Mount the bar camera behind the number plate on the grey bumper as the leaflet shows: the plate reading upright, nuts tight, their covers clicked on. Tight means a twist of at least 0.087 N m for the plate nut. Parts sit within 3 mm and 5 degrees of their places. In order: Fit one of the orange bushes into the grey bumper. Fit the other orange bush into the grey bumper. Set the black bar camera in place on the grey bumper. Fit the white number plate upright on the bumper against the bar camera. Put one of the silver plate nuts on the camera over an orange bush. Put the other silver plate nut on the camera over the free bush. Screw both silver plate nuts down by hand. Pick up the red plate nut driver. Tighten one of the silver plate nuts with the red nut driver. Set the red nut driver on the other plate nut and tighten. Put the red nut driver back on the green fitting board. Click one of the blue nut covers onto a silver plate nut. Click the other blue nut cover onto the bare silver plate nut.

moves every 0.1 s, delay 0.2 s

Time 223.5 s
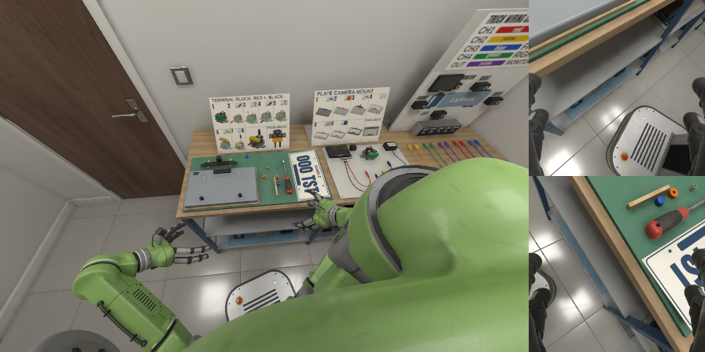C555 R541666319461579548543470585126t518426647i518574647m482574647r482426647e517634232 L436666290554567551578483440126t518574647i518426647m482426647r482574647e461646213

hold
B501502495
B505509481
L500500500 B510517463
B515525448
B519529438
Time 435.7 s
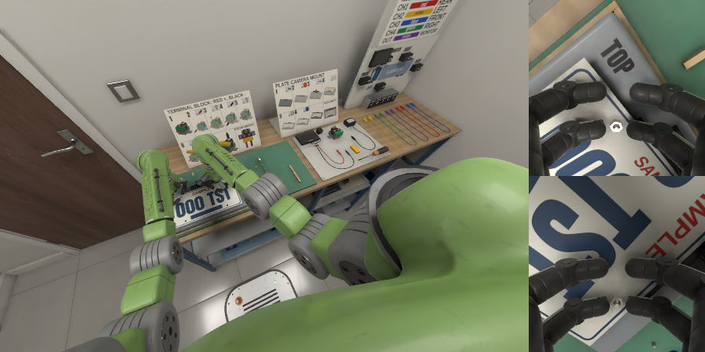C556 R446680353497600492408500539010t519487631i518513630m482514630r482487630e501607302 L403680340492600502524500597017t518517630i518484631m482483630r482517630e434625266

Rt500503500i500495500m500501501r500499501
Rt500504500i500495501
R501503499499504500500t500504500i500495500
R499503501499523500500t500504500i500497500
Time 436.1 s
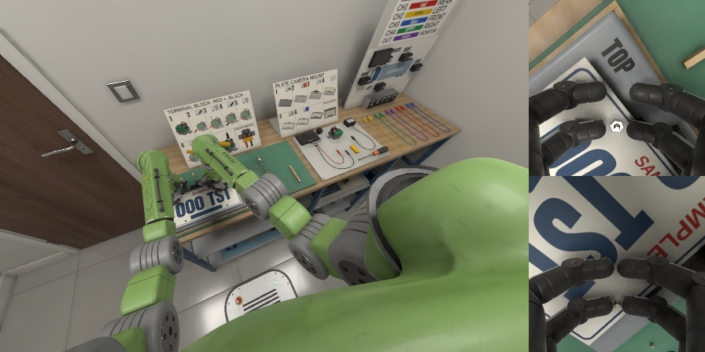C555 R446680353496600492408500538001t519491631i518508630m482512630r482488630e501607302 L403680341492600502524500597017t518517630i518484631m482483630r482517630e434625267

R496503502500543500500t500500499i500498498m500498500r500502500
R496503504500554500500t500500498i500497497m500497499r500503499
R496503505499557500500t500501498i500496497m500496499r500504499
R498502506499557500500
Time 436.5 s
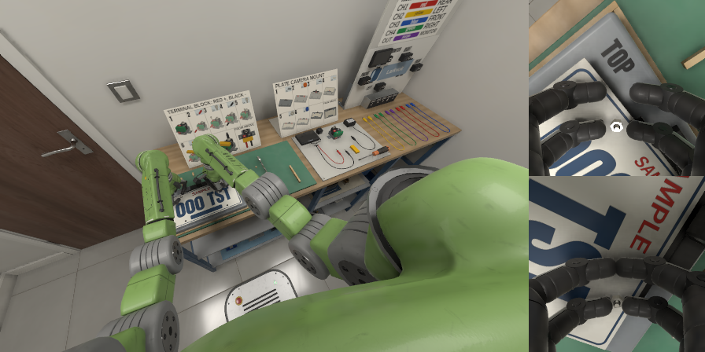C555 R445680354494600494429500570000t519493631i518506631m482511630r482488629e501606302 L403680341492600502524500597017t518517630i518484631m482483630r482517630e434625267

R499502507500557500500m500497500r500503500
R501502507500557500500
R502502507500557500500
R504503507500557500500
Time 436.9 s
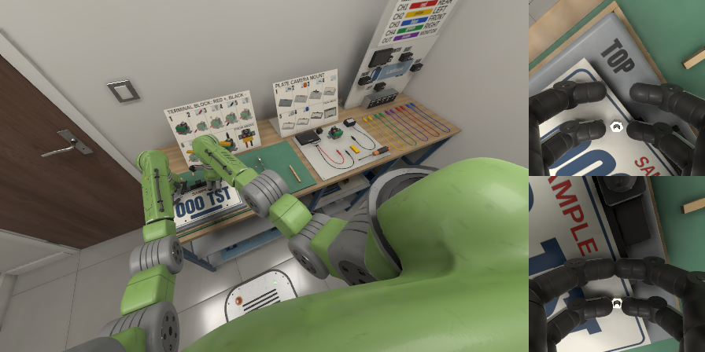C555 R444680357492600500500500600000t519493630i518505630m482511629r482488629e501603302 L403680341492600502524500597017t518517630i518484631m482483630r482517630e434625267

R506503506500557500500
R507502505501557500500
R508503503501554500500
R506503501501536500500
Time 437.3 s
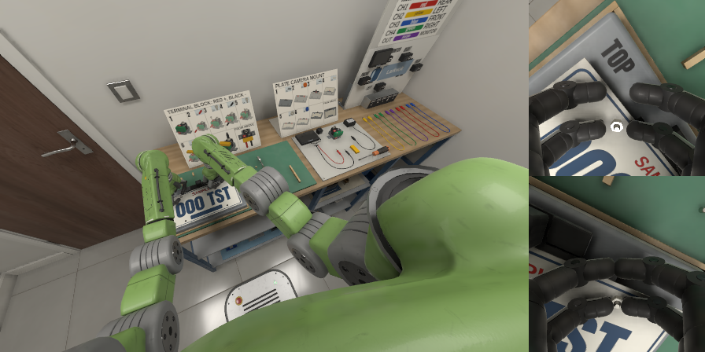C555 R445680361494600505571500571000t519493630i518505630m482511630r482489630e501600302 L403680341492600502524500597017t518517630i518484631m482483630r482517630e434625267

R503502500i500497499
R502500499t500499500i500500499m500499500r500501500
R501498499500501501500t500495500i500507500m500502500r500498500
Rt500492500i500511500m500505500r500495500
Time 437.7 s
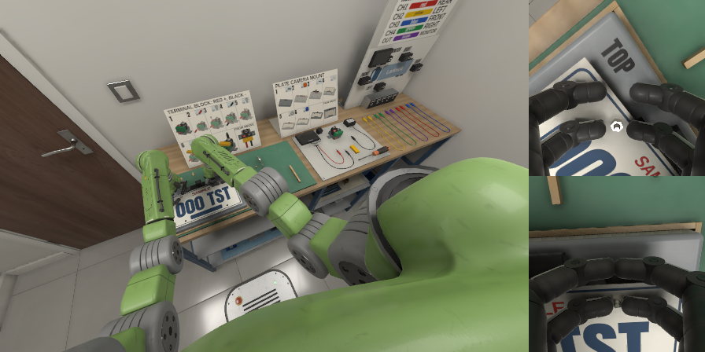C555 R447680362497600508593500537000t519492630i518505630m482511630r482489630e501601302 L403680341492600502524500597017t518517630i518484631m482483630r482517630e434625267

Rt500493501m500505501r500495501
Rt500495500
hold
Rm500501500
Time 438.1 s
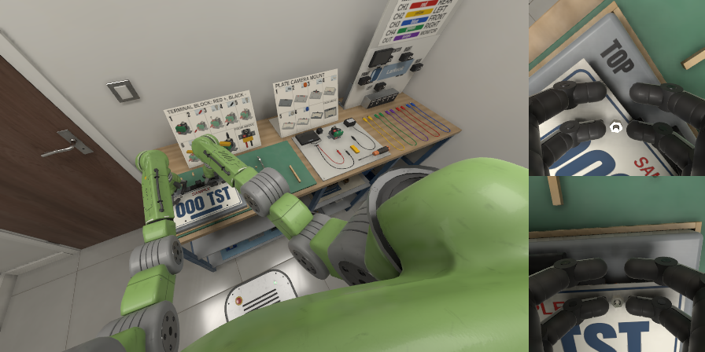C556 R447680361497600508593500536014t519485631i518515630m482515630r482484630e501601301 L403680340492600502524500597017t518517630i518484631m482483630r482517630e434625266

hold
R501498499 L501498499
R501491499 L501490499
R501482499 L501482499
R502475499 L501475499
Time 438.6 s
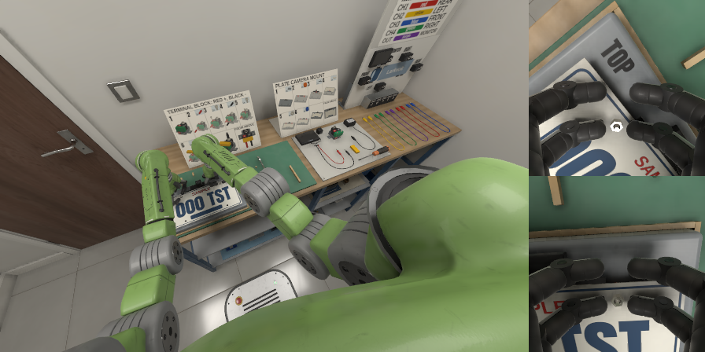C556 R447679361497600508593500536017t519483630i518516630m482517631r482484631e501600301 L403679340492600502524500597017t518517630i518484631m482483630r482517630e434625266

R501473499 L501474499
R501482499 L501482499
Re498514502 L501492499
L500499499
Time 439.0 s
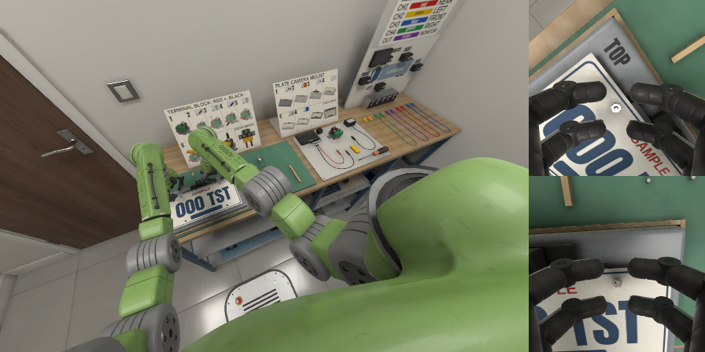C556 R447670361496600508593501536017t519483630i518516630m482517631r482484631e502598300 L403670341492600503524499597017t518517630i518484631m482483630r482517630e434622267

Re498514502
hold
R501499499
hold
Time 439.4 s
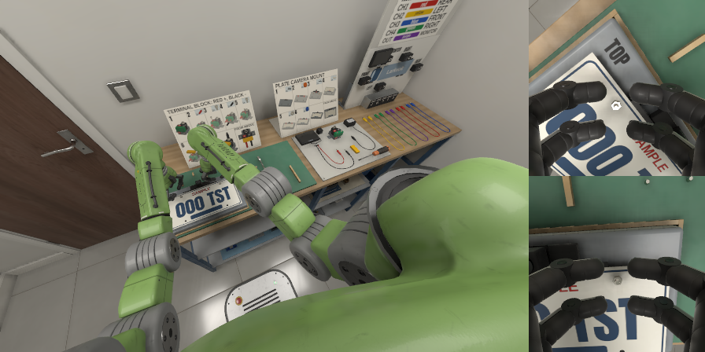C556 R447669361497600508593500536017t519483630i518516630m482517631r482483631e502598300 L403669340492600502524500597017t518517630i518484631m482483630r482517630e434621267

hold
Rt500498502i500502502m500502502r500498502
Rt500487511i500514511m500514511r500486511
Rt500468517i500535518m500535518r500465517
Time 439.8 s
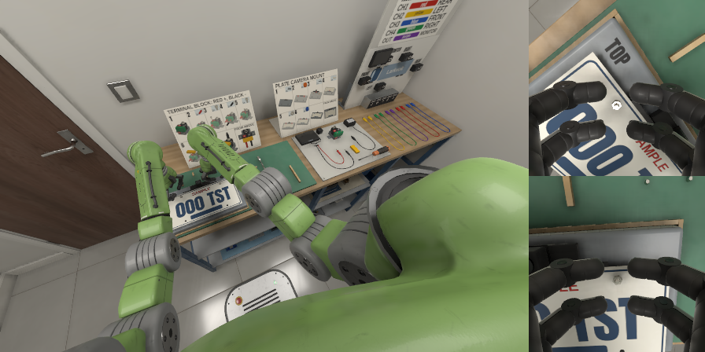C556 R447669361497600508593500536017t519483630i518516630m482517631r482483631e502599300 L403669340492600502524500597017t518517630i518484631m482483630r482517630e434621267

Rt500453514i500545514m500545514r500455514
Rt500461506i500539506m500539506r500461506
Rt500476500i500526499m500526499r500474499
Rt499489498i500514498m500513498r500487498
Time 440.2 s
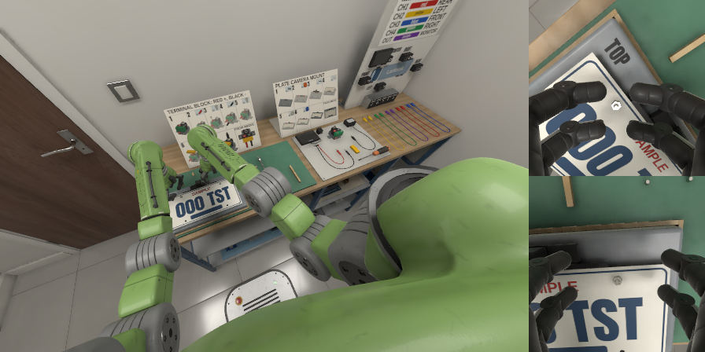C556 R447669361497600508593500536095t519444649i518554649m482555649r482445649e502599300 L403669340492600502524500597017t518517630i518484631m482483630r482517630e434621267

Rm500506498
hold
R505499500500495499500t500509499i500495499m500496499r500505499 L498497495500499502500t500505500i500494499m500494500r500506500
R511500500500486499500t500514500i500488500m500489500r500511500 L491494488499496504500t500506500i500493499
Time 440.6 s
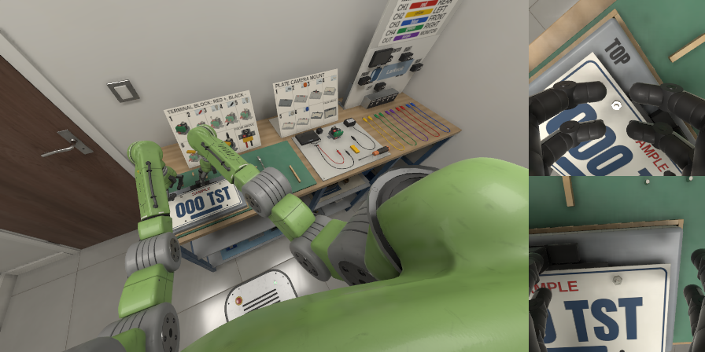C556 R447669361497600508593500536126t518427647i518574647m482573647r482427647e502599300 L403669340492600502524500597017t518517630i518484631m482483630r482517630e434621267

R520501501500474499500i500489500m500488500r500511500 L484490479499493506500i500494500
R527501502500463499500t500508500i500489500m500488500r500511500 L478487472499491508500
R533501502500454499500t500505500i500489500m500489500r500510500 L473485465498489510500r500501500
R538502503500447498500t500504500i500489500m500489500r500510500 L469483461497488512500
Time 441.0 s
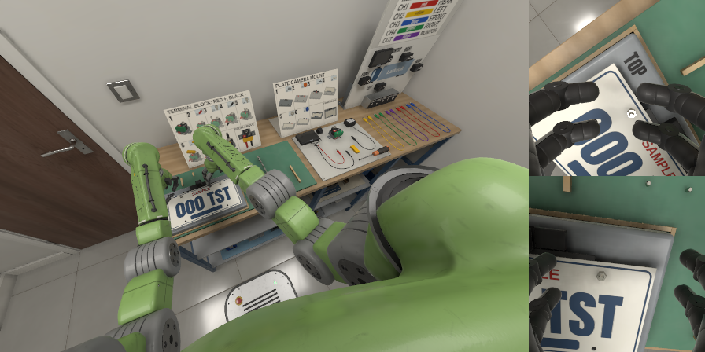C556 R452670362496600507581499559106t518440647i518562647m482562647r482438647e505600299 L398667335486599501518502598029t518522630i518478630m482478630r482522630e434622264

R541503504501443498500t500504500i500489500m500489500r500510500 L468482459497487512500
R541503505501441498500t500506500i500489500m500489500r500510500 L466481458498487513500
R541503504501441499500t500507500i500489500m500488500r500510500 L466482458498486513500
R541503504501442499500t500508500i500489500m500488500r500511500 L467482458497486513500
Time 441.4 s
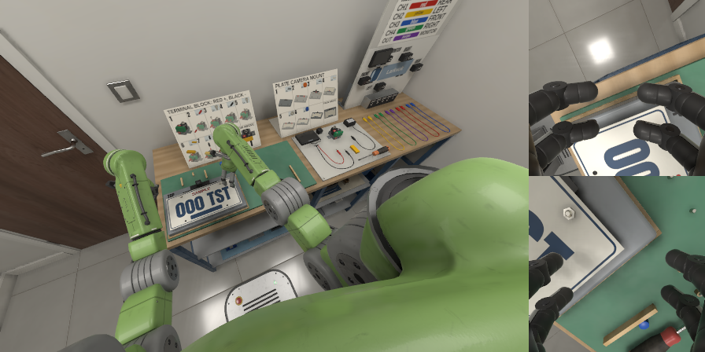C555 R467671364494600504518497598087t518446647i518549647m482549647r482450647e514606298 L384660319471595495500506600030t518523630i518477631m482477630r482523630e434624257

R541503504501442500500t500508500i500488500m500488500r500511500 L467482458497486513500
R541503504501442500500t500508500i500489500m500490500r500512500 L466482458497486513500
R540503504502442501500t500508500i500495500m500495500r500505500 L466481459497486513500
R539503504502443502500t500510500i500496500m500496500r500506500 L467481459497487513500
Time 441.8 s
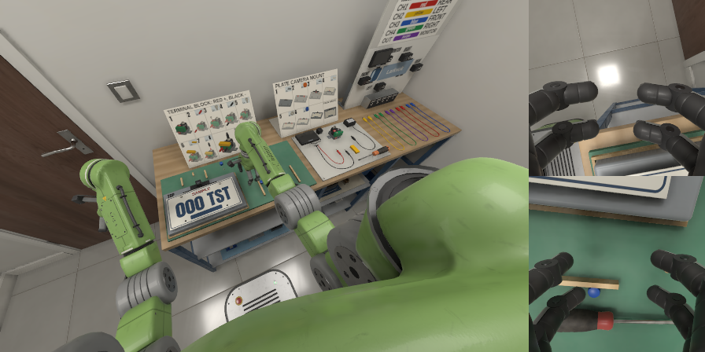C555 R484672366492600500440495580064t518456647i518536647m482535647r482463647e522611296 L370652302456589485479506598030t518523630i518477631m482477630r482523630e434626250

R537503504502446502500t500501499i500497499r500503499 L469482460497487513500
R534502503502451502500t500507499i500486497m500487497r500515497 L472485463497488512500
R530502502502458501500t500503500i500499500m500499500r500501500 L475487469498490510500
R525501502502465501500t500505500m500502500 L479488474498491509500
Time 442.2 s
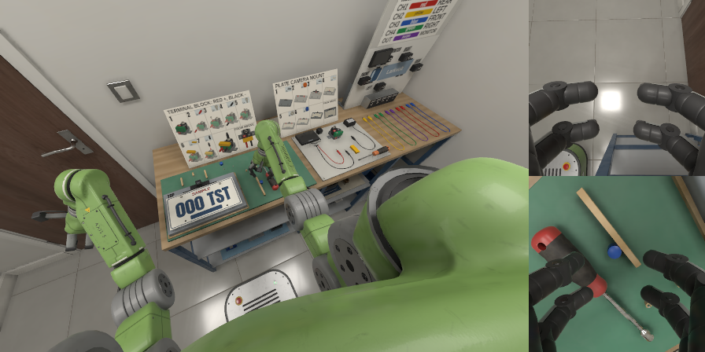C555 R499673367491600496401491514050t518463647i518530646m482530647r482469647e528615296 L356645285446580473461504592030t518523630i518477631m482477630r482523630e432627246

R519501502501472501500t500503500 L483490478498493508500
R514501501501479501500 L487492482499494506500
R510500500501486500500r500499500 L492495488
L496497494500498502500
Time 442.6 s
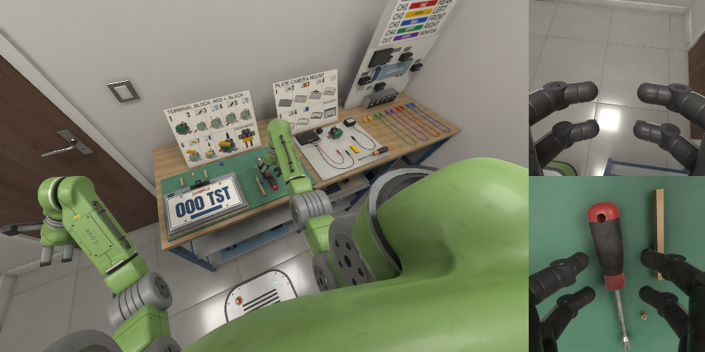C555 R509674368491599494406489467044t518469646i518529647m482529646r482470647e532617297 L348640275441572465450501587030t518523630i518477631m482477630r482523630e430629244

hold
R500500499500500500500
hold
hold
R498505500501501501500
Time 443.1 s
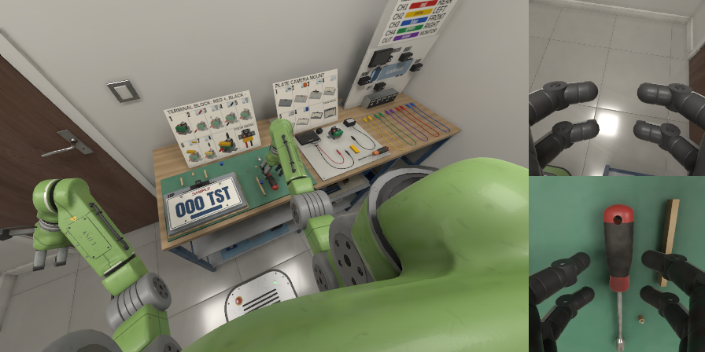C555 R510674369491599494409489459044t518470646i518530647m482530646r482470647e533618297 L346639273440571463448500585030t518523630i518477631m482477630r482523630e430629244

R496511501503502501500
R495516500503502501500
R496516500503501501500
R498516499
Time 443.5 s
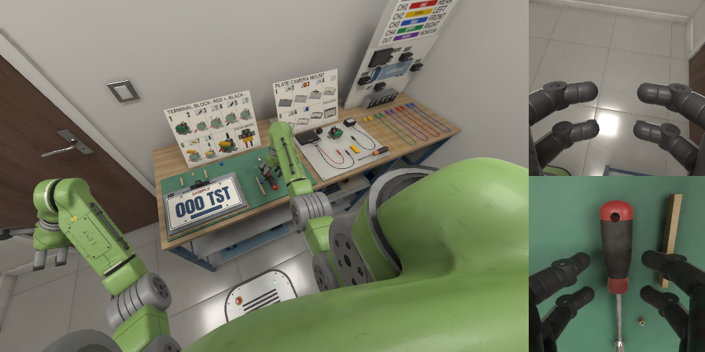C555 R509677369490599496409490460044t518470646i518530647m482530646r482470647e533619297 L346639273440571463448500585030t518523630i518477631m482477630r482523630e430629244

R499514499
R500510499
R500507499
R500504500
